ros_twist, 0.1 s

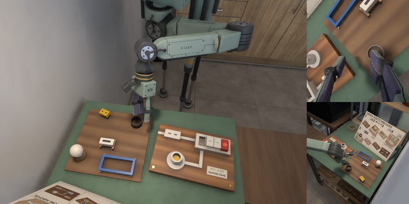R 635 144 881, 41 14 -90, -39 -86 -31, 52. Base. Camera 947 376 1476, -52 -30 -80, -49 87 -1

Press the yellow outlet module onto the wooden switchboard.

twist: {linear: {x: 0.039, y: -0.268, z: -0.004}, angular: {x: -0.62, y: -0.09, z: 0.67}}
gripper: {position: 0.052}
cmd_vel: {linear: {x: 0.000, y: 0.000}, angular: {z: 0.00}}
